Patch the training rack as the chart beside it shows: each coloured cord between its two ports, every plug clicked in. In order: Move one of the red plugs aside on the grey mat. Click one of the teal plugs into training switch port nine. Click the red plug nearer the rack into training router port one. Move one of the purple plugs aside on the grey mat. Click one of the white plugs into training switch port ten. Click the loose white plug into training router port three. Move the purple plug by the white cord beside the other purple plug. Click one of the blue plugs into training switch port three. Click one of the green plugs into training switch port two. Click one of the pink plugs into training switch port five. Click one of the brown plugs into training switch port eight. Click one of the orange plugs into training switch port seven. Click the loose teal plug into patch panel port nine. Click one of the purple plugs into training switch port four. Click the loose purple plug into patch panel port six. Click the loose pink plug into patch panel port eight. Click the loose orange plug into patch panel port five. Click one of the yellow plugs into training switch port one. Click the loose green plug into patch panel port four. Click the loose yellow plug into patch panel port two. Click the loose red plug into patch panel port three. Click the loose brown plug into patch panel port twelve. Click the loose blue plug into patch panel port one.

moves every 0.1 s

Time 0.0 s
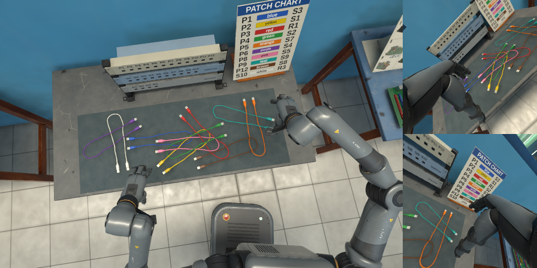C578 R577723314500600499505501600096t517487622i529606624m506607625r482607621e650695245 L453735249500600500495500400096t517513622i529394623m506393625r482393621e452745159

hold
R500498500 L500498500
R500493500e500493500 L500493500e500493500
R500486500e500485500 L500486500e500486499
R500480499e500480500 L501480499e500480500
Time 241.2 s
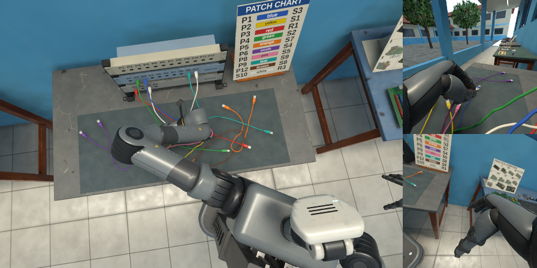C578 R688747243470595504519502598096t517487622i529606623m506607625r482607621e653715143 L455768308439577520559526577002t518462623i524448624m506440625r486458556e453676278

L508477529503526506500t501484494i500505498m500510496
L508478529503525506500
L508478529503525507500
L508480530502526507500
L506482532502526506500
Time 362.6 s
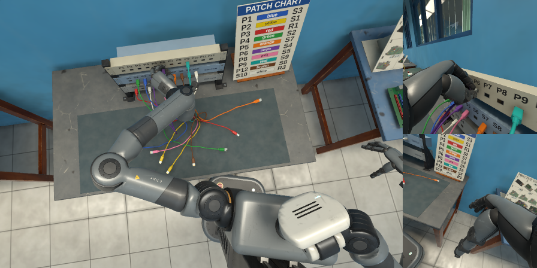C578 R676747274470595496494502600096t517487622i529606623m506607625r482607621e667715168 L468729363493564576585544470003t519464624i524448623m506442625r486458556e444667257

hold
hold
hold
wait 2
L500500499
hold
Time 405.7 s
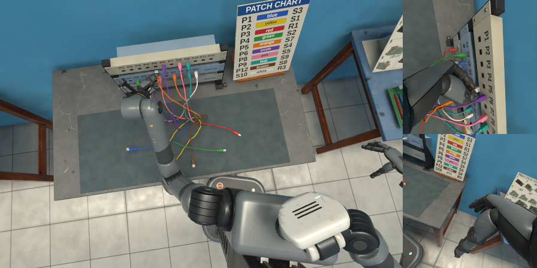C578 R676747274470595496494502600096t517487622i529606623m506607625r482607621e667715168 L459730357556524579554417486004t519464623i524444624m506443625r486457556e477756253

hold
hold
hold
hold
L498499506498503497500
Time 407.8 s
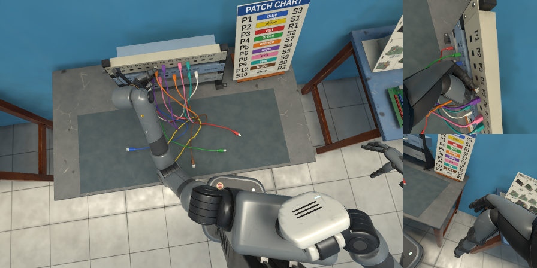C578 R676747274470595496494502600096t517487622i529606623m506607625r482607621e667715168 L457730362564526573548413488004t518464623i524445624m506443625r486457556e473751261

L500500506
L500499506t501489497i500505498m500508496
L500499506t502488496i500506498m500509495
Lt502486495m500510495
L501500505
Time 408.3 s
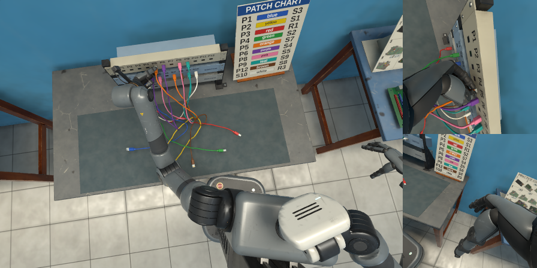C578 R675747274470595496494502600096t517487622i529606623m506607625r482607621e667715168 L457730364564526573548413488003t518464623i524446624m506443624r486457556e473750262

Lm500509496
hold
hold
Lt501491498i500503499m500506498
Lt500499500i500501500m500501500
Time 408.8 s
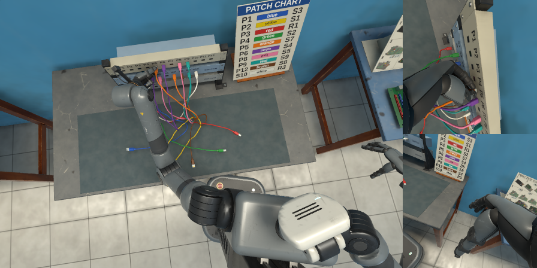C578 R675747274470595496494502600096t517487622i529606623m506607625r482607621e667715168 L457730364563526573548413489003t519464623i524446624m506443624r486457556e473750262

Lt500501500i500499500m500499500
Lt500501500i500498500m500498500
Lt500501499i500497500m500498499
Lt500502499i500495500m500498499
Lt500505500i501489501m500495499r500501503
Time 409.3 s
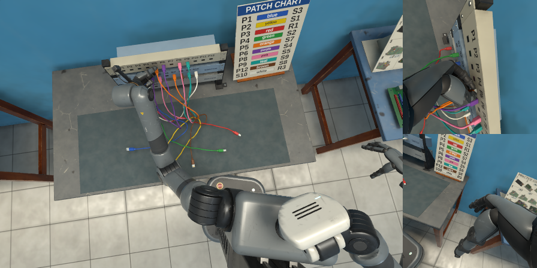C578 R675747274470595496494502600096t517487622i529606623m506607625r482607621e667715168 L457730364563526573548413489009t518467623i524445622m506439624r486458556e473750263

Lt499505501i501486502m500494500r500501505
L500500503t499503501i501485503m500495500r500501505
Li501485503m500498500r500501506
R499500502 Li501485503m500501500r500501505
Li501484503r500501504
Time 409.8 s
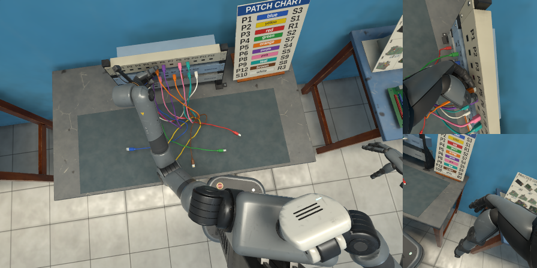C578 R676747273470595496494502600096t517487622i529606623m506607625r482607621e667715168 L458729364564526573549413488018t517471624i525440622m506434624r487460565e473750263

L497503502i501484504
R499500503 L497503501i501483504r500500501
L499503500500499503500m500501500
R499500501 L501503497502496513500i501487502
L503503493504495521500
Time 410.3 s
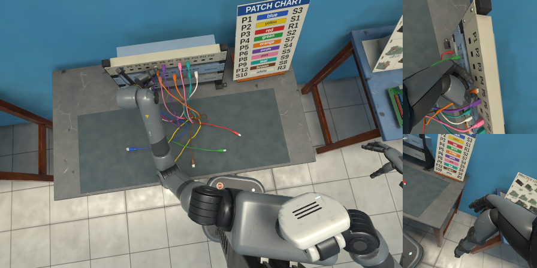C578 R675747274470595496494502600096t517487622i529606623m506607625r482607621e667715168 L457730362557532576560420489024t517471624i526426626m506435624r487460566e473751260

L505502489505495524500i501494501
L505501488505494525500i500505500
L505500491504494525500i499511499e495504475
L504500496504494524500i499510498e494501480
R500500501 L503500499505495523500i499506499e496501483
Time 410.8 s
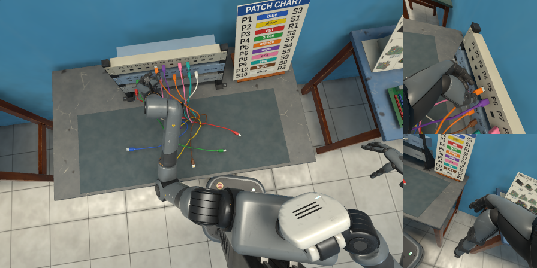C578 R675747274470595496494502600096t517487622i529606623m506607625r482607621e667715168 L459731358530546583590457491021t517471624i525433625m506435624r487460566e471754247

L503500500505495524500
L503500500505494524500i500501500
L504501499505494524500t499500500e496499488
L503501500505494524500e494498489
L502502501504494524500
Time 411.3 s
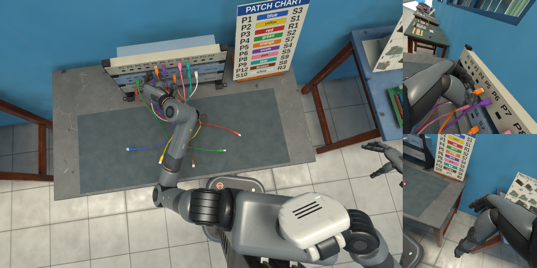C578 R676747274470595496494502600096t517487622i529606623m506607625r482607621e667715168 L460730358500545589600501499020t517472624i525435625m506435624r487460566e469754240

L502503501504494524500
L502503500504495520500
L500502500503497512500
L499501501502499506500
hold
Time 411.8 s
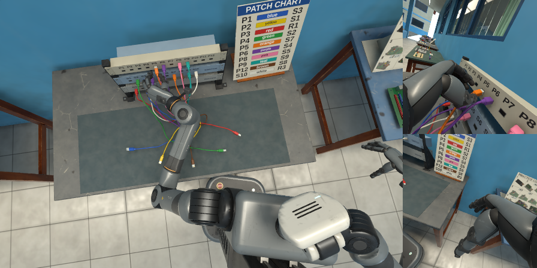C578 R675747274470595496494502600096t517487622i529606623m506607625r482607621e667715168 L460731358484539591596526506021t516472624i525435625m506435624r487460566e468754238

hold
L500500500
hold
Lt500499499
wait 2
Lt500499500
hold
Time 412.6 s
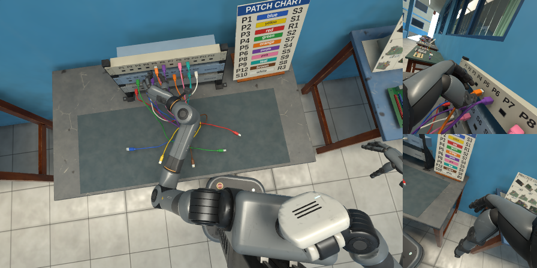C578 R675747274470595496494502600096t517487622i529606623m506607625r482607621e667715168 L460731358484539591596527506020t517471623i525435625m506435624r487460566e468754237

hold
hold
L503504498t500501500i500503500m500502500
L507507496499500500500i499506500m500505500e500500496
L506505496
L502502499i499506499m500505500
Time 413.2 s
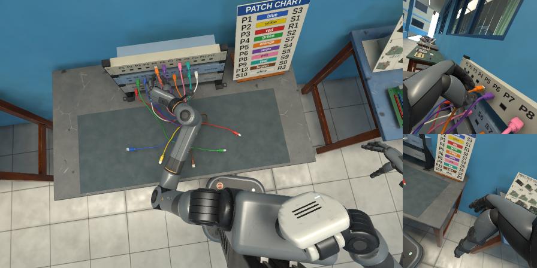C578 R675747274470595496494502600096t517487622i529606623m506607625r482607621e667715168 L462733357484539591596527506015t517471623i525440625m506439624r487460566e468754236

Li499506499m500505500
Li499505500m500505500
Li500504500m500505500
L500500501i499505500m500505500
Li499506500m500505500
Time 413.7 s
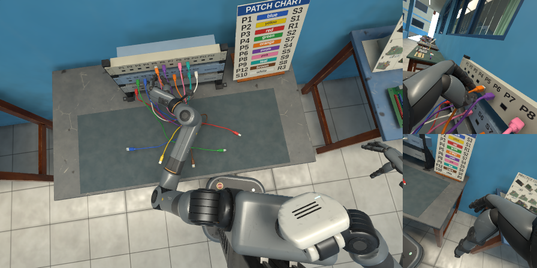C578 R675747274470595496494502600096t517487622i529606623m506607625r482607621e667715168 L461733356484539591596526506008t517471623i524446625m506448625r487460566e468754236

L500500502i500501500m500505500
L500498504t500497500i500504499m500502499
L500496506t501485496i499510496m500506496r500500499
L500496508t503472490i499516493m500511493r500500497
L500497511500500500500t505465484i498520490m500514491
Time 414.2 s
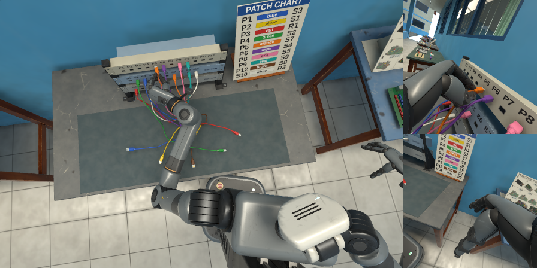C578 R675747274470595496493502600096t517487622i529606623m506607625r482607621e667715168 L461731357483539590596526507000t517465622i524449625m506458620r487460564e468754238

L499499513r500500497
L500501516i498521491r500500497
R501501503 L501502518t504468484i498521490m500507496r500500497
L502503519t504467484i498522489m500507496r500500497
L504504519t505466484m500507496r500500497
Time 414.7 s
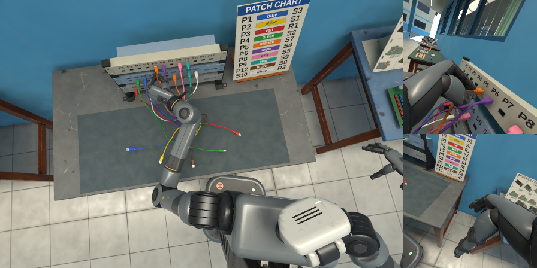C578 R675747273470595497493501600096t517487622i529606623m506607625r482607621e667715168 L460730358482539590596526508000t517465622i524449625m506461619r487460560e469754240

R500502506 L505504519m500507496
L504503516r500499498
R501502506 L502502513
L501502512
L502502512500502500500m500507495r500499499e497497505
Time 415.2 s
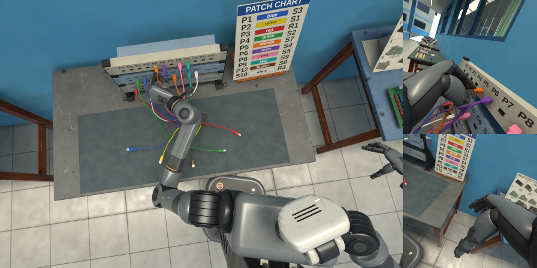C578 R675747273470595497493502600096t517487622i529606623m506607625r482607621e667715168 L461730358482539590596526507000t517464622i524448625m506462619r487459557e469754239

hold
L502501513
R500502505 L502501513
hold
L501502512
L500503508
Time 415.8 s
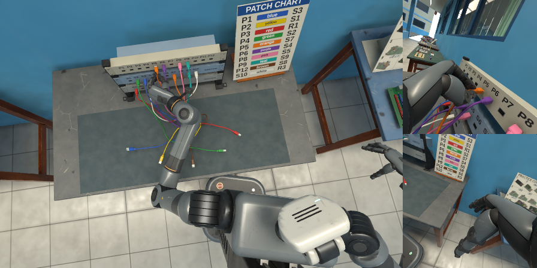C578 R675747273470595497493501600096t517487622i529606623m506607625r482607621e667715168 L461731357483539591596526507000t517464622i524448625m506462619r487458557e468754239

L499504504
R500501504 L499504506
L499504509t504467484r500499500
L499504514
R499500504 L498504518499500500500
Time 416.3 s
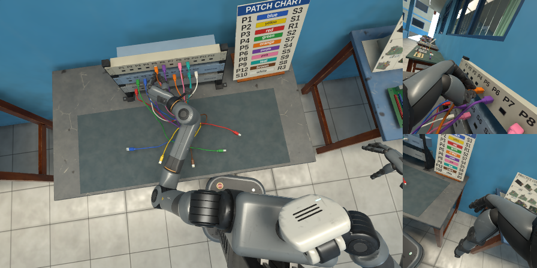C578 R676747273470595497494502600096t517487622i529606623m506607625r482607621e667715168 L460731358483538591596526506000t517464622i524448625m506462619r486457557e469754239

L499504518
L501504517
R501502504 L503504518
L504504517
L502504512
